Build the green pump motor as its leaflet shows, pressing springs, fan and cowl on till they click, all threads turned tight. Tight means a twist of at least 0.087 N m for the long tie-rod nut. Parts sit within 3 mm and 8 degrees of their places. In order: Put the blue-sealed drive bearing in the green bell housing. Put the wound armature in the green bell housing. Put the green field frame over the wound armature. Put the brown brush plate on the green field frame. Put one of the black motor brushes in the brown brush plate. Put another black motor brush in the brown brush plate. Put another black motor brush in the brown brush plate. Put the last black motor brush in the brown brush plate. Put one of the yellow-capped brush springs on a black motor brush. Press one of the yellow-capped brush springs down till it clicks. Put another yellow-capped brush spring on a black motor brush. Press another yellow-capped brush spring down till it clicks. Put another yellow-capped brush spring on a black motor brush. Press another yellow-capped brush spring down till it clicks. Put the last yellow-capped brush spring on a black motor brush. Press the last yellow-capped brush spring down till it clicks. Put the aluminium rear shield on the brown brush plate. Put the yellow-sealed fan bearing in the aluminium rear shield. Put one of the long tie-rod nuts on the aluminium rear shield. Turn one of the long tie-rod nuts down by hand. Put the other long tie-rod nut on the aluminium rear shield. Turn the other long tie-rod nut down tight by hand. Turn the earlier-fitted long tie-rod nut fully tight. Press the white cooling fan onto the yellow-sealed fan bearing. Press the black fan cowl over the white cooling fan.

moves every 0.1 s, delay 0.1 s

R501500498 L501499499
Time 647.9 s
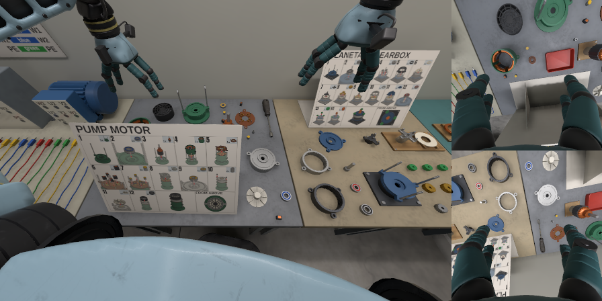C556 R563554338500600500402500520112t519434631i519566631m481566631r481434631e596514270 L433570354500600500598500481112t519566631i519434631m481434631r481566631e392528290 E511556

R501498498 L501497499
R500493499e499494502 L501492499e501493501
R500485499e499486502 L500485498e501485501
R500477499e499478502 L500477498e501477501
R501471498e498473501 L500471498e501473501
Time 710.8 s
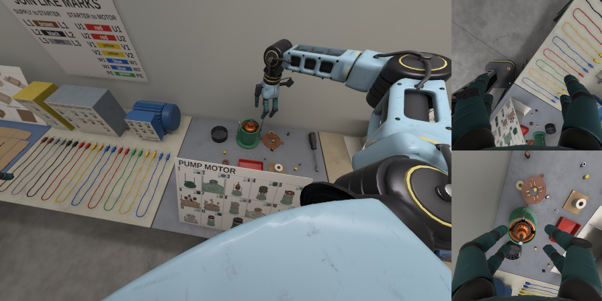C557 R538617378501600500527499404057t519463631i519536632m481537631r481464632e589548320 L375584271500600500457500590112t519566631i519434631m481434631r481566631e378543195 E474557

R476515500501487501500
hold
hold
R501500498500499500500
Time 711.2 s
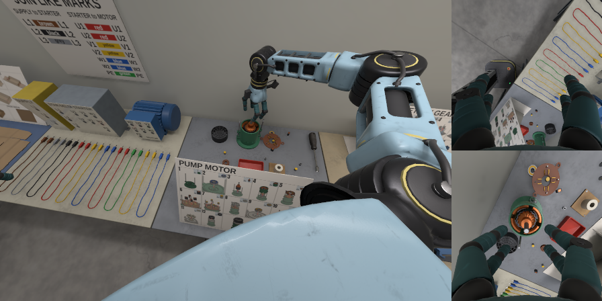C557 R530621378500600500542500409057t519463631i519536632m481537631r481464632e582549324 L376584271500600500457500590112t519566631i519434631m481434631r481566631e378543195 E474557

hold
hold
R511497503500501500500t500494500i500507499m500505500r500494499e502495498
R523495507501503500500t500484500i500517499m500516500r500483499e509495495
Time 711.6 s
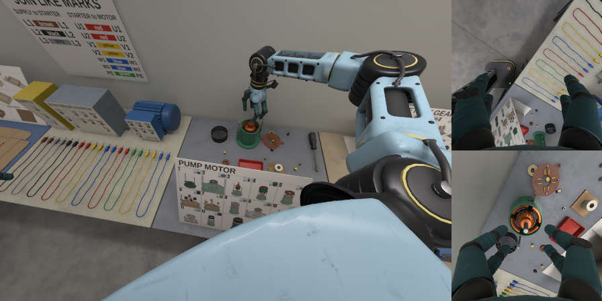C557 R530621378501600500542500409057t519463631i519536632m481537631r481464632e582549324 L375584271500600500457500590112t519566631i519434631m481434631r481566631e378543195 E474557

R539500507502506501500
R550510504503509501500
R555522497504512501500
R553532491505514500500
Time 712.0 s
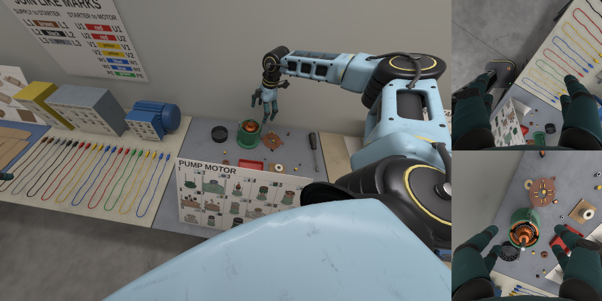C557 R543623380500600502535502407088t519448631i519551631m481552631r481448631e587549321 L376584271500600500457500590112t519566631i519434631m481434631r481566631e378543195 E474557

R546541487505515500500
R538548484505515500500
R528552484505514500500
R520553484504512500500
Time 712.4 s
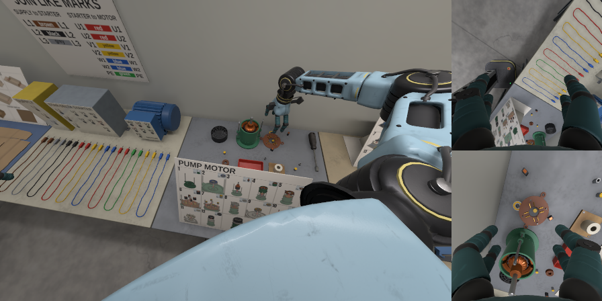C557 R558637377500600508519508402089t519447631i519552631m481553631r481447631e596553314 L375584271500600500457500590112t519566631i519434631m481434631r481566631e377543195 E474557

R512546487503509500500
R506536491502506500500
R502521495
hold
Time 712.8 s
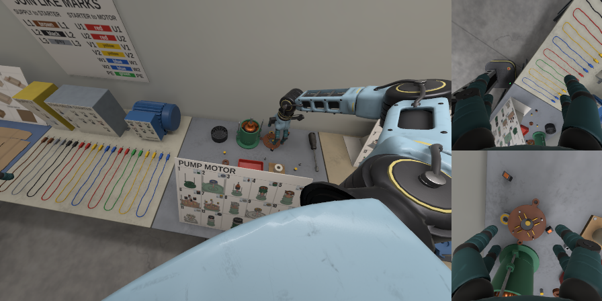C557 R562653373502599511508511401089t519447631i519552631m481553631r481447631e597556313 L375584271500600500457500590112t519566631i519434631m481434631r481566631e377543195 E474557

hold
hold
hold
Rt500512501m500493501
hold
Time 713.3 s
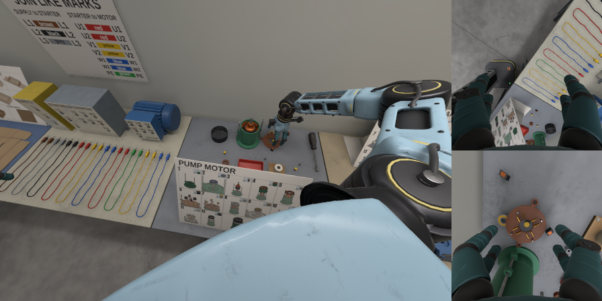C557 R562654373502599511508511401086t519450631i519552631m481552631r481447631e597557313 L375584271500600500457500590112t519566631i519434631m481434631r481566631e378543195 E474557

Rt500512501m500493501
Rt500509500m500493501
Rt500507499m500493501
Rm500493500
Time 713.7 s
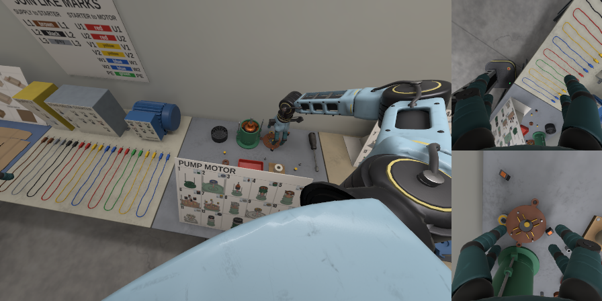C557 R562654373502599511508511401073t519463632i519552631m481544632r481447631e597557313 L375584271500600500457500590112t519566631i519434631m481434631r481566631e378543195 E474557

Rm500495500
Rm500496500
Rm500496500
hold
Rm500498499
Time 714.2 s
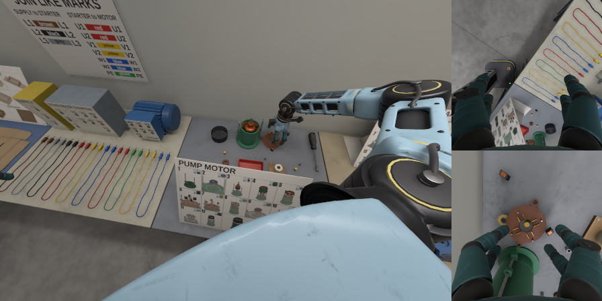C557 R562654373502599511508511401070t519466631i519552631m481537632r481447631e597557313 L375584271500600500457500590112t519566631i519434631m481434631r481566631e378543195 E474557

hold
Rm500499499
Rm500498499
R500504499
R501511501m500499500
R501520502
R501526503
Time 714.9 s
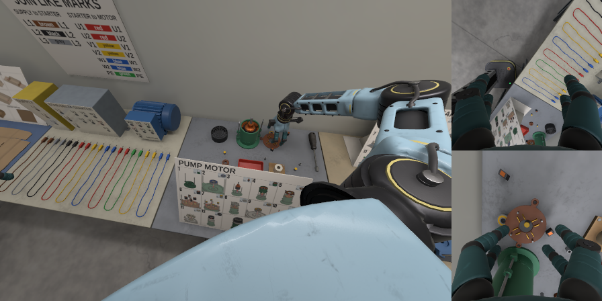C557 R562655373502599511508511401070t519466631i519552631m481534631r481447631e596558314 L375584271500600500457500590112t519566631i519434631m481434631r481566631e378543195 E474557

R501527502e484509512
R500523502
R501515501
hold
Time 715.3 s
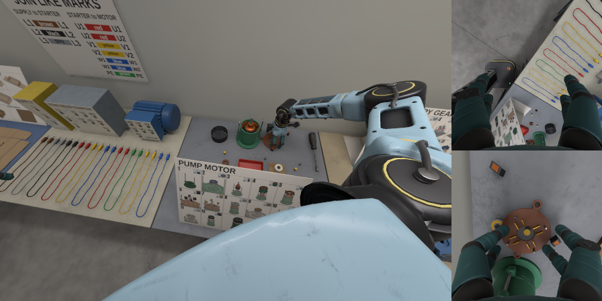C557 R562664374502599511508511401070t519466631i519552631m481534631r481447631e592561317 L375584271500600500457500590112t519566631i519434631m481434631r481566631e378542195 E474557

hold
hold
hold
Ri500496500r500504500
Ri500493501r500507501
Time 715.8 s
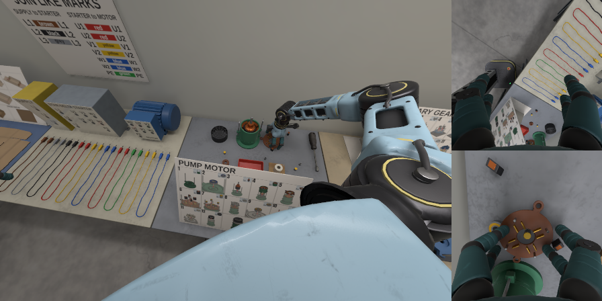C557 R562666374502599511508511401070t519466631i519552631m481534631r481447631e591561318 L375584271500600500457500590112t519566631i519434631m481434631r481566631e378543195 E474557

Ri500493501r500507501
Ri500493501r500507501
Ri500493501r500507501
Ri500493500r500507500
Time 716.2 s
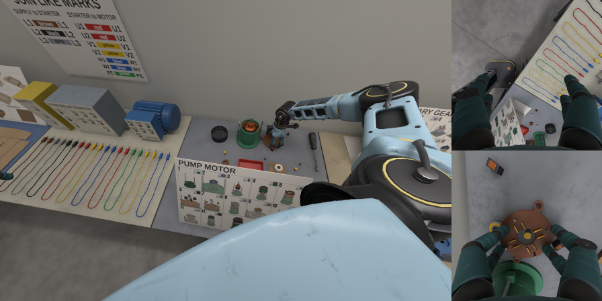C557 R563666374502599511508511401063t519466631i519545632m481534631r481455632e591561317 L375584271500600500457500590112t519566631i519434631m481434631r481566631e378542195 E474557

Ri500493500r500507500
Ri500493500r500507500
Ri500493500r500507500
hold
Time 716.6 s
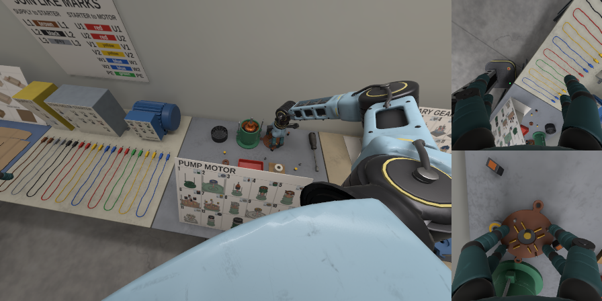C557 R563666374502599511508511401060t519466631i519542633m481534631r481458632e591561317 L375584271500600500457500590112t519566631i519434631m481434631r481566631e378542195 E474557

hold
R500490498
R500480496
R503467494
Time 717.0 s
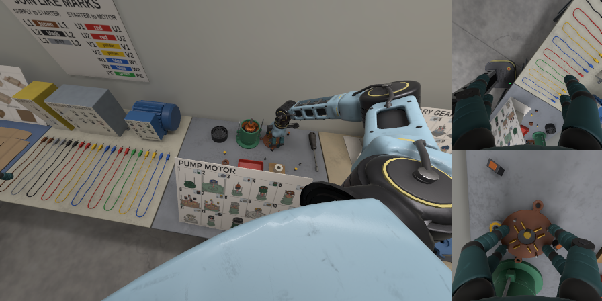C557 R562664374502599511508511401060t519466631i519542633m481534631r481458632e591561317 L375584271500600500457500590112t519566631i519434631m481434631r481566631e378542195 E474557

R507458490
R507448485
R503440481499499500500
R495436481498495500500
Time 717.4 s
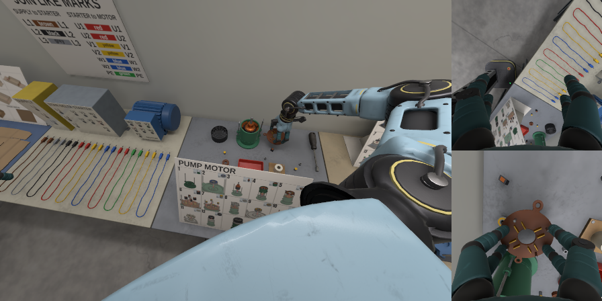C557 R564650371502599512508511401060t519466631i519542633m481534631r481458632e599556311 L375584271500600500457500590112t519566631i519434631m481434631r481566631e378543195 E474557

R486435485496490500500
R474438493494484500500
R464444501493481500500
R454454511493480499500
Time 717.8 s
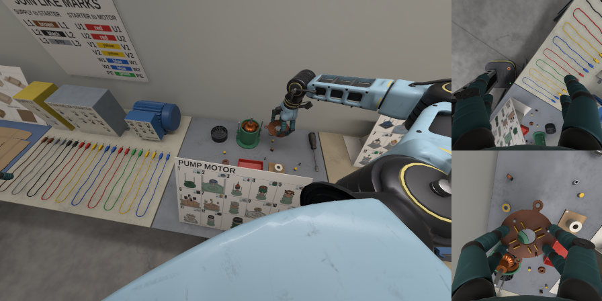C557 R559628367500600508520508402060t519466631i519542633m481534631r481458632e605552305 L375584271500600500457500590112t519566631i519434631m481434631r481566631e377542196 E474557

R447465518493481499500e461488538
R443480524495485499500e453490542
R444494526497491500500e449494539
R454506521e455498530
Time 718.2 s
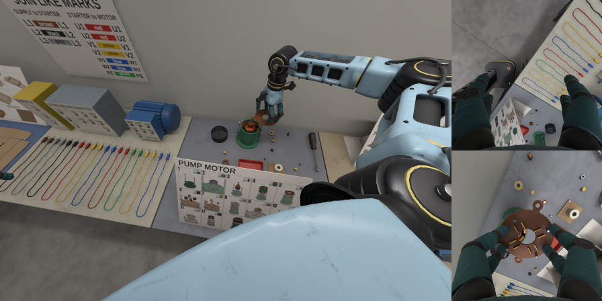C557 R541618373501600500540500408060t519466631i519542633m481534631r481458632e594549316 L375584271500600500457500590112t519566631i519434631m481434631r481566631e378543195 E474557

R467513514e467503520
R483511507
R493506502
hold
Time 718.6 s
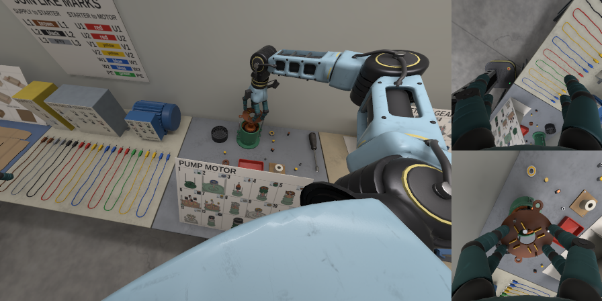C557 R530621378501600499542499409060t519466631i519542633m481534631r481458632e582549324 L376584271500600500457500590112t519566631i519434631m481434631r481566631e378543195 E474557

R501500499
hold
hold
hold
